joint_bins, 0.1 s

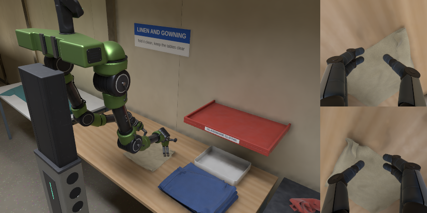R joints -7 9 67 33 -33 127, 597 -126 71, 20 -1 -98, -78 -60 -15, 42, tips 0 -30 146, 12 29 147, -12 29 146. L joints -4 9 66 36 -35 122, 600 150 71, 20 0 -98, 78 -60 16, 42, tips 0 30 145, 12 -29 147, -12 -29 147. Torso joints 804. Base. Camera -524 -1007 1107, 69 58 -43, 65 -76 1

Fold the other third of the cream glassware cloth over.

127 134 118 125 130 137 84 128 128 128 128 128 128 128 128 128 126 133 118 120 132 142 86 128 128 128 128 128 128 128 128 128 128 128 128 128
